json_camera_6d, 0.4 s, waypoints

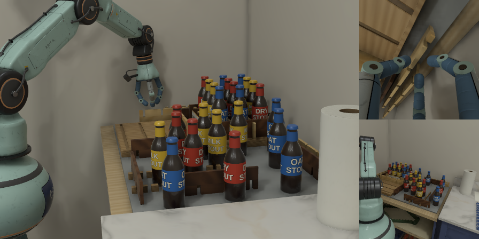R -105 -66 1911, 14 95 26, -18 -24 96, 30, tips 0 -23 146, 20 12 146, -20 11 146. Base. Camera 511, -3 -97 -25
{"arm": {"position": [-0.105, -0.066, 1.911], "rotation": [-0.973, 0.184, -0.136, -0.179, -0.236, 0.955], "gripper": 0.030, "thumb": [0.000, -0.023, 0.146], "index": [0.020, 0.012, 0.146], "middle": [-0.020, 0.011, 0.146]}, "base": [0.000, 0.000, 0.000]}

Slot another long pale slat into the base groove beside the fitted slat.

{"arm": {"position": [-0.102, -0.031, 1.921], "rotation": [-0.973, 0.188, -0.135, -0.179, -0.243, 0.953], "gripper": 0.032, "thumb": [0.000, -0.024, 0.146], "index": [0.021, 0.012, 0.146], "middle": [-0.021, 0.012, 0.146]}, "base": [0.000, 0.000, 0.000]}
